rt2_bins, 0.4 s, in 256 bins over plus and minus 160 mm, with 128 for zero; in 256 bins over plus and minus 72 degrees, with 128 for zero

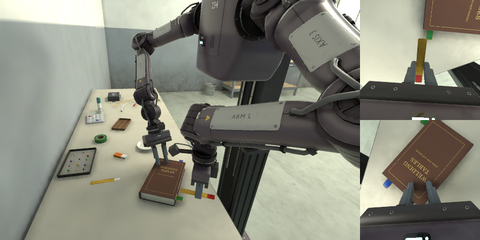R 269 -21 50, -15 47 -87, 95 30 0, 28. L 195 207 94, 0 0 -100, -47 -88 0, 17. Base. Camera 389 594 541, -26 -86 -43, -96 27 5

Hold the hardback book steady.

0 128 128 128 128 128 128 191 123 119 120 128 128 128 254 128 128 128
